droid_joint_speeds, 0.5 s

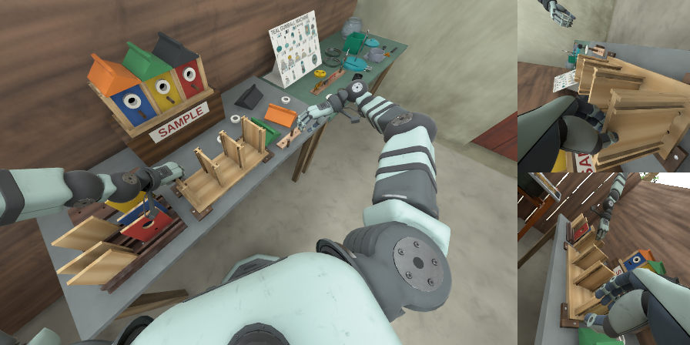R joints 98 54 35 44 -57 -82 -64, 521 -374 963, 6 34 -94, 14 93 34, 24, tips 13 21 104, 18 58 106, 3 58 105, -10 58 102. L joints 136 29 21 125 2 17 -90, 491 138 936, 40 17 -90, -40 91 -1, 4, tips 14 -34 104, 19 -51 105, 4 -51 105, -9 -32 49. Torso joints 726. Base. Camera 117 -25 1446, 49 -19 -85, -35 -94 0

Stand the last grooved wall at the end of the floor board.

[0.00, 0.00, 0.00, 0.00, 0.00, 0.00, 0.00, 0.70, 0.000, 0.000, 0.000, 0.000, 0.000, 0.000, 0.000, 0.000, 0.000, 0.000, 0.000, 0.000, -0.06, -0.01, 0.00, -0.02, -0.03, 0.03, -0.03, 1.00, 0.000, 0.000, 0.000, 0.000, 0.000, 0.000, 0.000, 0.000, 0.000, 0.000, 0.000, 0.000, 0.000, 0.000, 0.000, 0.000]
